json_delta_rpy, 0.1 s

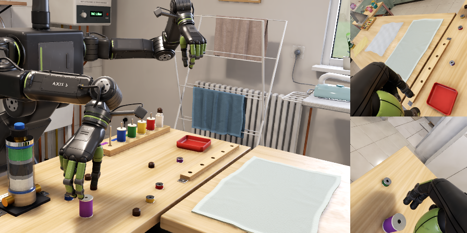R 630 -402 72, 0 0 -100, 18 -98 0, 50, tips 15 14 124, 24 79 125, 7 79 126, -10 40 66, -21 39 59. L 520 220 283, 0 0 -100, -88 47 0, 8, tips 15 -30 125, 16 -64 126, 6 -43 74, -10 -40 66, -21 -39 59. Base. Camera 1218 -1018 476, -49 83 -26, 85 53 6

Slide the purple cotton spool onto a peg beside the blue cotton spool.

{"right": {"position": {"x": -0.5, "y": 0.0, "z": -6.2}, "grip": 0.46, "thumb": {"thumb_x": -0.1, "thumb_y": 4.9, "thumb_z": 0.0}, "index": {"index_x": -1.0, "index_y": -5.6, "index_z": 0.1}, "middle": {"middle_x": 0.0, "middle_y": -5.0, "middle_z": 0.0}}}
